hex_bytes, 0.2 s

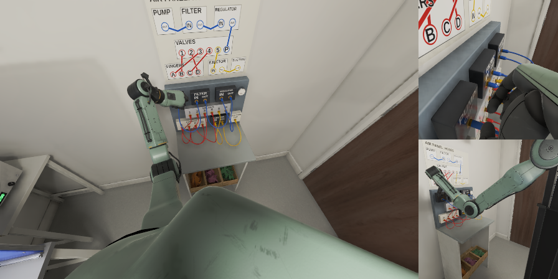R -178 517 659, -9 86 51, 98 0 19, 7, tips 21 38 128, 24 75 131, 8 52 83, -13 50 73. Base. Head -65 52. Camera 1625, 0 79 62, 100 0 0

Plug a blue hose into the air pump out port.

800800800800800800F108008008008067FB7F480080A8248007EB832800800800800800
